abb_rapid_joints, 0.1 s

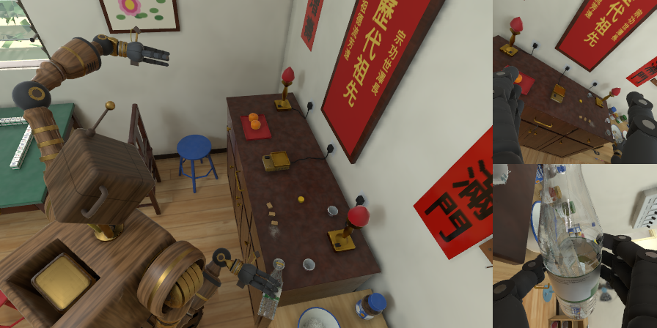R joints -26 -3 135 -83 -85 81, 297 -459 67, 10 -99 -14, -16 -15 97, 56, tips 0 -39 145, 23 34 146, 0 35 146, -23 35 146. L joints -16 144 72 40 60 -141, 664 356 585, 63 -73 -24, -55 -65 52, 126, tips 0 76 145, 23 -74 147, 0 -74 147, -23 -74 147. Torso joints 793. Camera -46 -501 1191, 55 33 -77, 56 -83 5
T_ROB_R: MoveAbsJ [-26.5,-3.3,134.8,-83.0,-84.7,81.0], vmax, fine, tool0;
T_ROB_R: g_MoveTo 56.2;
T_ROB_R: Set_thumb [0.0,-39.0,144.5];
T_ROB_R: Set_index [23.0,34.1,146.3];
T_ROB_R: Set_middle [0.0,34.9,146.3];
T_ROB_R: Set_ring [-23.0,34.7,146.4];
T_ROB_L: MoveAbsJ [-16.1,143.9,72.1,40.1,60.1,-141.1], vmax, fine, tool0;
T_ROB_L: g_MoveTo 126.1;
T_ROB_L: Set_thumb [0.0,75.7,144.9];
T_ROB_L: Set_index [23.0,-74.1,146.5];
T_ROB_L: Set_middle [0.0,-74.1,146.5];
T_ROB_L: Set_ring [-23.0,-74.1,146.5];
Set_torso [793.4];

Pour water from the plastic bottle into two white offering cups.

T_ROB_R: MoveAbsJ [-26.3,-3.5,134.8,-83.2,-84.5,80.8], vmax, fine, tool0;
T_ROB_R: g_MoveTo 41.3;
T_ROB_R: Set_thumb [0.0,-19.5,140.4];
T_ROB_R: Set_index [23.0,23.1,144.4];
T_ROB_R: Set_middle [0.0,23.7,144.4];
T_ROB_R: Set_ring [-23.0,24.1,144.4];
T_ROB_L: MoveAbsJ [-16.2,143.9,72.0,40.1,60.1,-141.1], vmax, fine, tool0;
